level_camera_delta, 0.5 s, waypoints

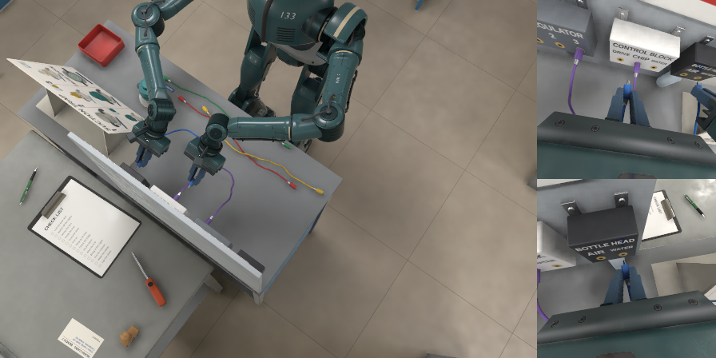R -372 1411 497, -42 79 -45, -81 -10 58, 12. L -201 1377 428, -40 79 -47, -79 -3 61, 13. Base. Camera 2431, 2 95 30, 100 -2 0

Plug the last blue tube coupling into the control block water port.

R490500486500500500488 L500500500500500500487 B500500500
